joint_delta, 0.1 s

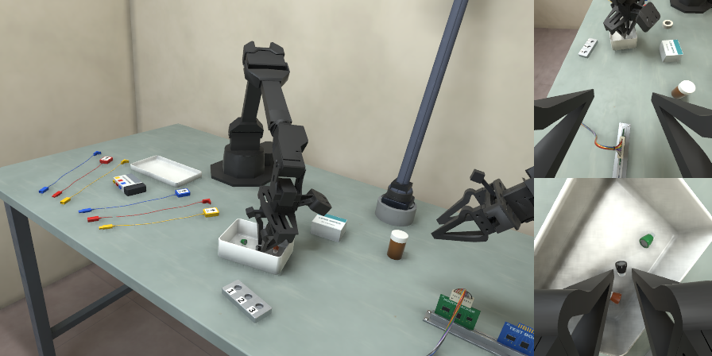R joints 48 29 89 -8 73 -91, 363 -172 819, -3 -23 -97, -61 -77 20, 21. L joints 36 -7 118 45 43 103, 329 151 981, 12 -69 -72, -99 -8 -9, 66. Camera 953 203 1290, -76 -50 -41, -57 82 8

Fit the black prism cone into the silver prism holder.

R500502498502503507496
